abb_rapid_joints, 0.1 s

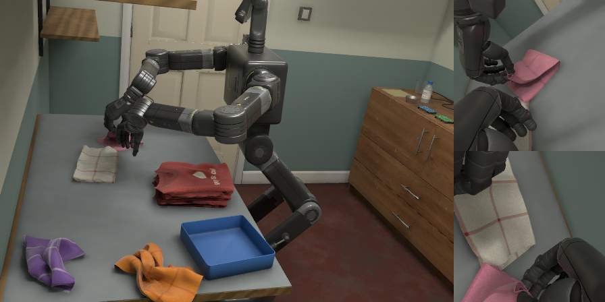R joints 85 10 -89 89 48 -89 52, 515 10 75, -2 -37 -93, 93 33 -16, 0, tips 17 42 122, 21 57 125, 4 57 125, -12 53 122, -28 54 110. L joints 84 58 -91 99 116 -50 -51, 465 184 77, 2 -11 -99, -21 97 -11, 36, tips 15 -21 125, 21 -72 125, 4 -73 125, -12 -73 121, -27 -75 109. Torso joints 274. Base. Camera 586 1742 784, -26 -88 -40, -96 23 13
T_ROB_R: MoveAbsJ [84.5,9.8,-88.9,88.7,47.9,-89.3,51.9], vmax, fine, tool0;
T_ROB_R: g_MoveTo 0.0;
T_ROB_R: Set_thumb [16.6,42.1,122.1];
T_ROB_R: Set_index [20.7,56.9,124.7];
T_ROB_R: Set_middle [4.1,56.5,125.2];
T_ROB_R: Set_ring [-12.1,52.7,121.6];
T_ROB_R: Set_little [-27.8,54.5,109.5];
T_ROB_L: MoveAbsJ [84.3,58.0,-90.9,98.8,116.4,-50.1,-50.5], vmax, fine, tool0;
T_ROB_L: g_MoveTo 36.1;
T_ROB_L: Set_thumb [14.8,-21.2,124.8];
T_ROB_L: Set_index [20.6,-71.9,125.2];
T_ROB_L: Set_middle [3.7,-72.7,125.4];
T_ROB_L: Set_ring [-12.2,-73.1,121.2];
T_ROB_L: Set_little [-27.5,-74.8,109.2];
Set_torso [274.2];
Set_base [0.0,0.0,0.0];

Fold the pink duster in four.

T_ROB_R: MoveAbsJ [83.7,9.2,-89.4,87.0,47.7,-86.9,49.2], vmax, fine, tool0;
T_ROB_R: g_MoveTo 0.1;
T_ROB_R: Set_thumb [16.6,49.6,119.3];
T_ROB_R: Set_index [20.4,51.3,122.7];
T_ROB_R: Set_middle [4.2,53.3,123.7];
T_ROB_R: Set_ring [-12.1,52.6,121.6];
T_ROB_R: Set_little [-27.7,54.5,109.5];
T_ROB_L: Set_thumb [14.5,-21.7,124.1];
T_ROB_L: Set_index [20.9,-72.3,125.6];
T_ROB_L: Set_middle [3.7,-72.8,125.4];
T_ROB_L: Set_ring [-12.2,-73.2,121.2];
T_ROB_L: Set_little [-27.3,-74.5,109.0];
Set_base [0.0,0.2,0.0];
